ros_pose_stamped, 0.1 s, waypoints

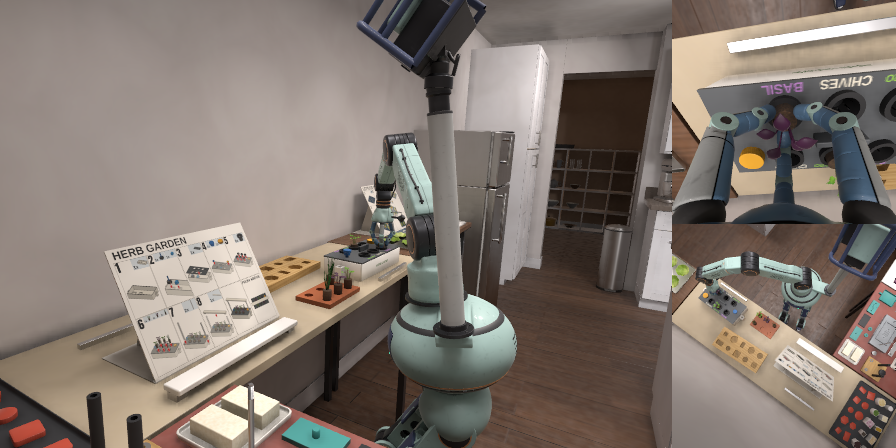R 205 -574 100, -1 0 -100, 79 62 -1, 25, tips 0 -19 147, 18 11 146, -18 10 146. Base. Camera -86 1150 517, 27 -94 -19, -96 -28 3
pose: {position: {x: 0.2049, y: -0.5739, z: 0.0998}, orientation: {x: -0.438, y: -0.899, z: 0.001, w: 0.008}}
gripper: {position: 0.0246}
thumb: {thumb_x: 0.0000, thumb_y: -0.0193, thumb_z: 0.1466}
index: {index_x: 0.0182, index_y: 0.0107, index_z: 0.1463}
middle: {middle_x: -0.0177, middle_y: 0.0102, middle_z: 0.1462}
base: {forward: 0.0000, left: 0.0000, turn_left: 0.000}

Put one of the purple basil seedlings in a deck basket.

pose: {position: {x: 0.2052, y: -0.5735, z: 0.1004}, orientation: {x: -0.438, y: -0.899, z: 0.001, w: 0.007}}
gripper: {position: 0.0108}
thumb: {thumb_x: 0.0000, thumb_y: -0.0173, thumb_z: 0.1461}
index: {index_x: 0.0157, index_y: 0.0092, index_z: 0.1458}
middle: {middle_x: -0.0157, middle_y: 0.0087, middle_z: 0.1457}
base: {forward: -0.0002, left: -0.0006, turn_left: 0.001}
